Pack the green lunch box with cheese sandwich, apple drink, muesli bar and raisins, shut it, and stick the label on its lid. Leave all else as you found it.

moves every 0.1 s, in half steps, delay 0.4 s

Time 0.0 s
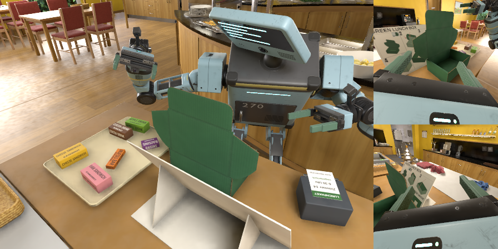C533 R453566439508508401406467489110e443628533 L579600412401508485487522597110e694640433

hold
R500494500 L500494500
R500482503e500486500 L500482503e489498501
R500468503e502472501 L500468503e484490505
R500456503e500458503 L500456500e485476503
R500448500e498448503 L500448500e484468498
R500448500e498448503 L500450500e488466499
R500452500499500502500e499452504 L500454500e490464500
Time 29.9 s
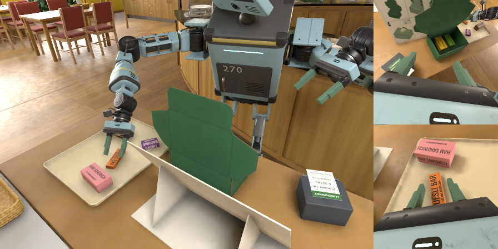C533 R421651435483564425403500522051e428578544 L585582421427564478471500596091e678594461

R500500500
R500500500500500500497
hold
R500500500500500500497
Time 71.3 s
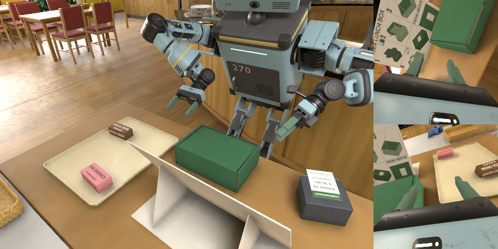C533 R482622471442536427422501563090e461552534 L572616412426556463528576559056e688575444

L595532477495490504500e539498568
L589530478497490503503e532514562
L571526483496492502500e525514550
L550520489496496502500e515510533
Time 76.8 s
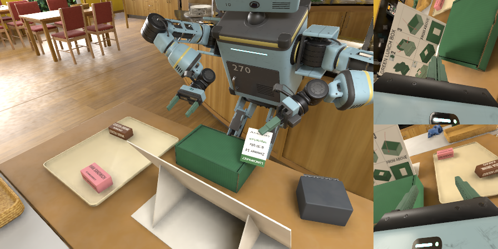C533 R483622470441536427422501563090e461553534 L547612418417546468526582551000e666577427

L426504535500512500500
L450502525500508500500e444498492
L475500513
hold
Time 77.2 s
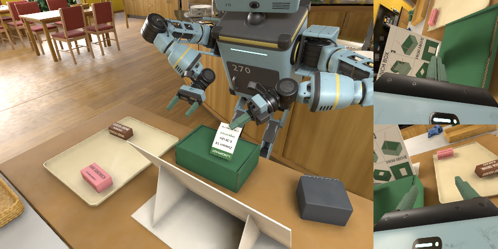C533 R483622471441536427422501563090e461553534 L525613427414546477532582548000e643579419

hold
hold
hold
hold
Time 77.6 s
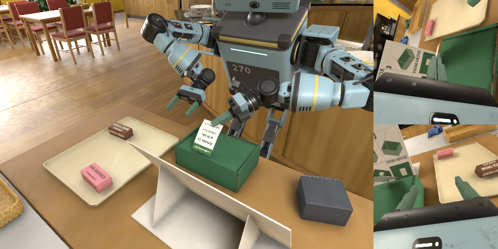C533 R483622471441536427422501563090e461553534 L516613432414547481534582546000e636579418

L504512509500502500500
L510526517
L514532522
L516532521
L515534519
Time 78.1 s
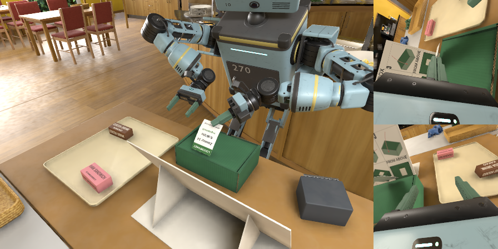C533 R483622471442536427422501563090e461553534 L516613432413546481534582546000e636580418

L512536517
L509538511
L506536508
L503532507e507544510
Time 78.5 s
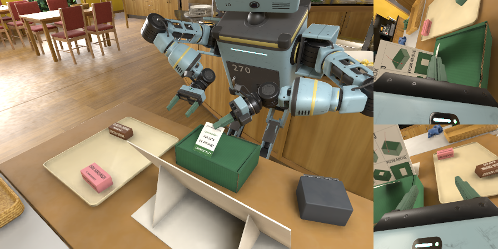C533 R483622471442536427422501563090e461553534 L519620437413546482534582546000e638586419

L502526504500502500513e511554515
L501516502e507534510
L500504500e502510504
hold
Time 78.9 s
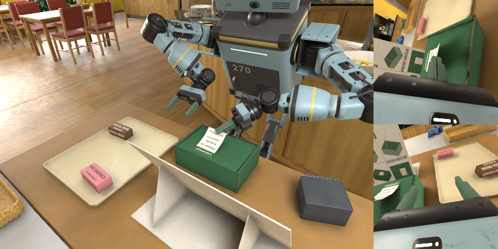C533 R483622471442536427422501563090e461553534 L521628439413546482534582546000e639593420

L503498501
L514490502
L527476506
L531462506
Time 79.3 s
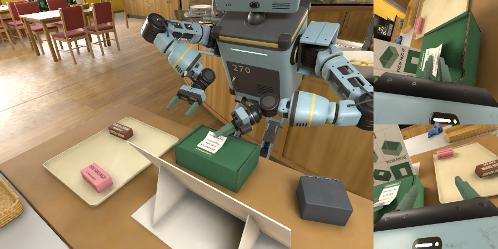C533 R483622470442536427422501563090e461553534 L521630439413546483535582546013e640598422

L523456503
L497460488503500497500
L469472474508500494500e470464487
L448486462512500492500e451464484
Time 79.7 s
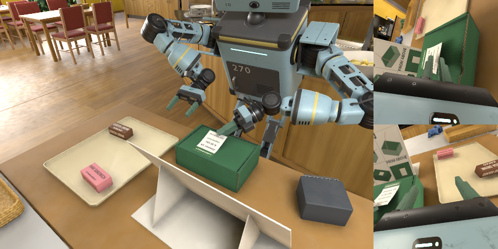C533 R483622470442536427422501563090e461553534 L525627440413546482534582546013e644595422

L440500454515500489500
L437508452515500489500
L440510454515500489500
L450516461511500491500
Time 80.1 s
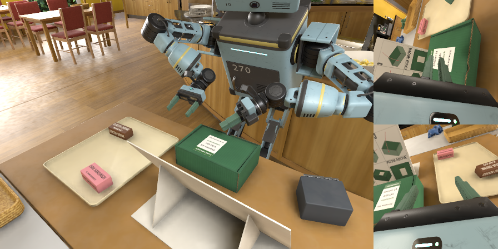C533 R483622471441536427422501563090e461553534 L522620437414549484537579549013e640588419

L463524471508500494500
L482532484505498498500e478504501
L495534494
L500534500500500500500
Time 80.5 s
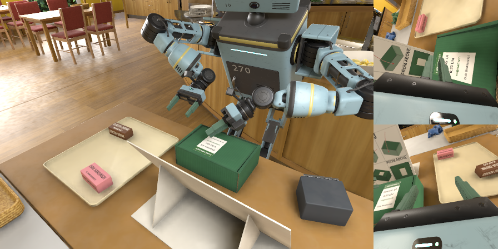C533 R483622471441536427422501563090e461553534 L509622427419558490543570557013e628583418

L500532500
L500520500
hold
hold
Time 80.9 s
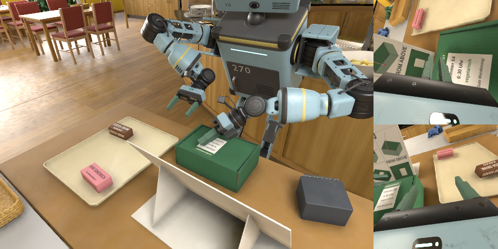C533 R483622471441536427422501563090e461553534 L505628424420560492544567560013e625586418

hold
L500488500
L503472503
L516468521
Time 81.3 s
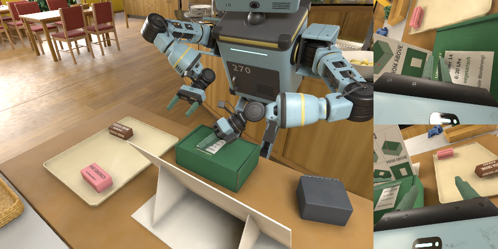C533 R483622471442536427422501563090e461553534 L505631424420559492544568559013e625587418

L529482540
L528504538
L520520524
L509530511e505512502
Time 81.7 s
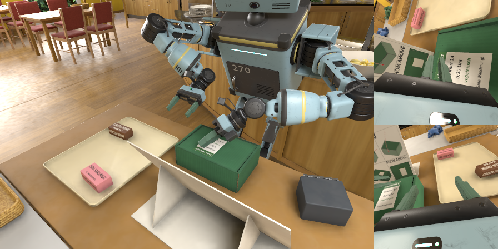C533 R483622470442536427422501563090e461553534 L507627426420560492544567559013e626585418

L503532503
L500520500
L500508500
L500492500
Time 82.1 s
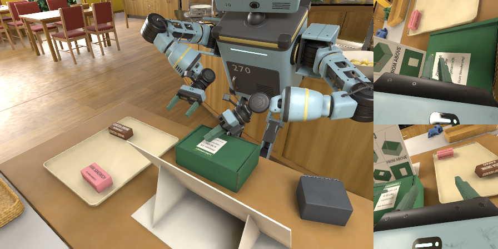C533 R483622470442536427422501563090e461553534 L511630431420560492544567559013e629588418

L502474504
L516470521
L528480538
L527502536
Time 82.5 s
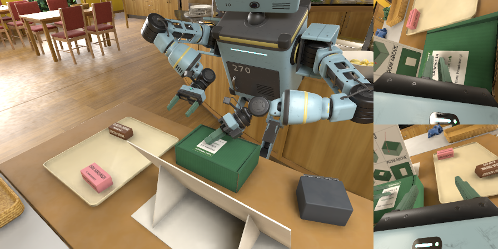C533 R483622471442536427422501563090e461553534 L511631431420559492544567559013e629589419

L520520524
L509530511
L502530505e499510503
L498520501e496504502
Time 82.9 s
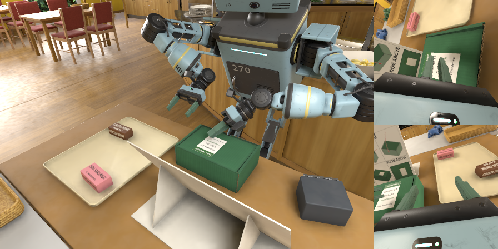C533 R483622471442536427422501563090e461553534 L516627437420560492544567559013e632588419

L500512500
L500512500501500497500
hold
hold
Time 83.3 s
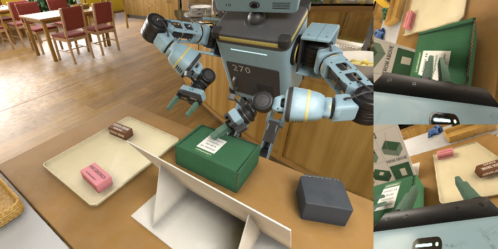C533 R483622471441536427422501563090e461552534 L517631439420559492544568559012e633591419

L500488500
L504464498501500497510
L520440491
L545434482500500500519
L569444473e582456507
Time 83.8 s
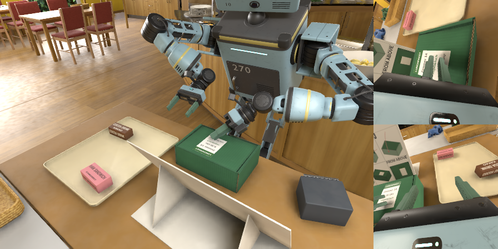C533 R483622471441536427422501563090e461553534 L517632439420559492544568559012e633590419

L585460469500500500518e600458517
L589468464
L591468464500500500518
L589468464
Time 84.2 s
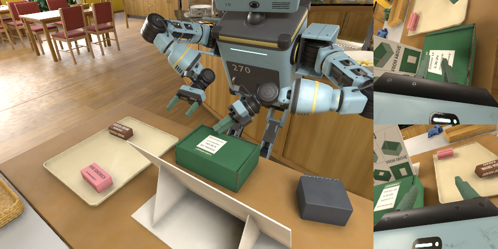C533 R483622471442536427422501563090e461553534 L524620436420560492544567559037e644582419

L589468464500500500516
L586468466
L580470469500502500507
L565476473
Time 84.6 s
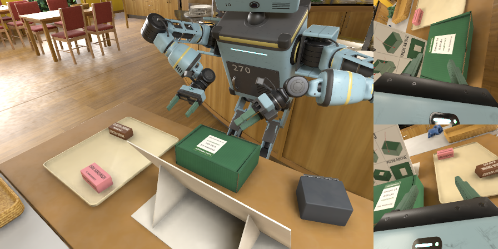C533 R483622470442536427422501563090e461553534 L543612429420560491544567559069e666576427

L546484481
L523492492
L505498498
hold
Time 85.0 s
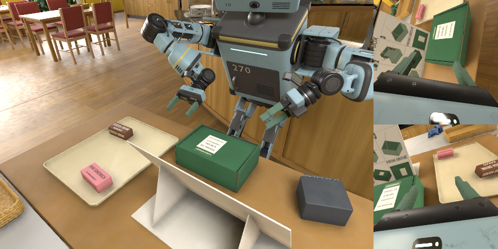C533 R483622471442536427422501563090e461553534 L561606422420560492544567559090e682574438

hold
hold
hold
hold
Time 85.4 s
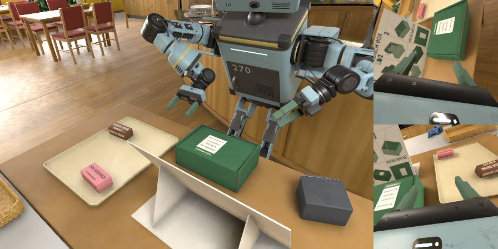C533 R483622471442536427422501563090e461553534 L565604420420560492545567559090e684574440

hold
hold
hold
hold
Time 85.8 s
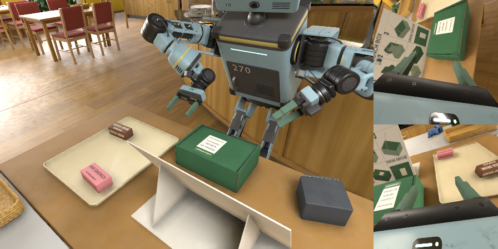C533 R483622471442536427422501563090e461553534 L565604420420560492545567559090e684574440

hold
hold
hold
hold
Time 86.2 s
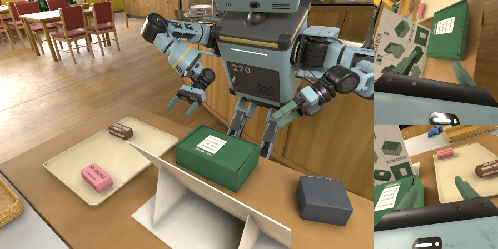C533 R483622471442536427422501563090e461553534 L565604420420560492545567559090e684574440

done
